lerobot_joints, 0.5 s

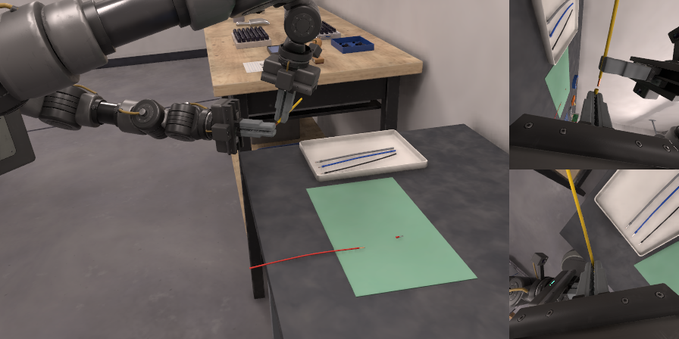R joints 109 41 -118 74 -74 32 109, 584 -368 133, -7 25 -97, 25 -93 -26, 4. L joints 54 -18 -80 56 0 3 -41, 524 -377 124, 26 -97 0, 0 0 100, 3. Torso joints 674. Camera -179 -920 494, 68 57 -46, 61 -79 -8
{"right_j1.pos": 108.6, "right_j2.pos": 40.8, "right_j3.pos": -118.0, "right_j4.pos": 74.3, "right_j5.pos": -73.6, "right_j6.pos": 31.8, "right_j7.pos": 108.9, "right_grip.pos": 3, "left_j1.pos": 53.5, "left_j2.pos": -18.5, "left_j3.pos": -79.6, "left_j4.pos": 56.4, "left_j5.pos": 0.1, "left_j6.pos": 3.4, "left_j7.pos": -40.9, "left_grip.pos": 3, "t1.pos": 673.6}

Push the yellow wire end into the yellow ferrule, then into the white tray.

{"right_j1.pos": 108.6, "right_j2.pos": 40.8, "right_j3.pos": -118.1, "right_j4.pos": 74.3, "right_j5.pos": -73.6, "right_j6.pos": 31.8, "right_j7.pos": 108.9, "right_grip.pos": 0, "left_j1.pos": 54.0, "left_j2.pos": -18.8, "left_j3.pos": -79.4, "left_j4.pos": 55.0, "left_j5.pos": -0.2, "left_j6.pos": 4.4, "left_j7.pos": -40.7, "left_grip.pos": 5, "t1.pos": 673.6}
